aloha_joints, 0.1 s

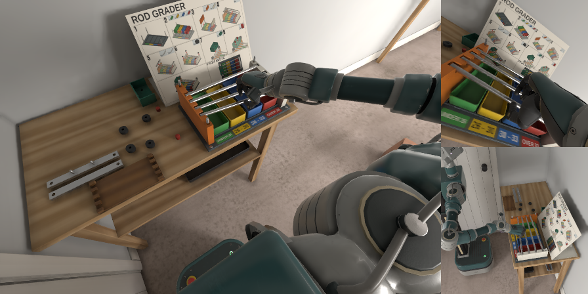R joints 93 97 -112 124 -139 33 -121, 467 -351 92, 23 12 -97, 97 -8 22, 8, tips 18 31 106, 18 64 108, 6 44 74, -10 40 66, -21 39 59. Torso joints 636. Base. Head -32 59. Camera 110 -42 562, 44 -27 -85, -53 -85 0
[1.624, 1.689, -1.956, 2.157, -2.421, 0.568, -2.110, 0.09, 0.018, 0.031, 0.106, 0.018, 0.064, 0.108, 0.006, 0.044, 0.074, -0.010, 0.040, 0.066, -0.021, 0.039, 0.059, 0.636, 0.000, 0.000, 0.000, -0.559, 1.022]

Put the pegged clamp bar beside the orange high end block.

[1.673, 1.761, -1.913, 2.216, -2.292, 0.631, -2.235, 0.09, 0.018, 0.031, 0.106, 0.018, 0.064, 0.108, 0.006, 0.044, 0.074, -0.010, 0.040, 0.066, -0.021, 0.039, 0.059, 0.637, 0.000, 0.000, 0.000, -0.559, 1.022]
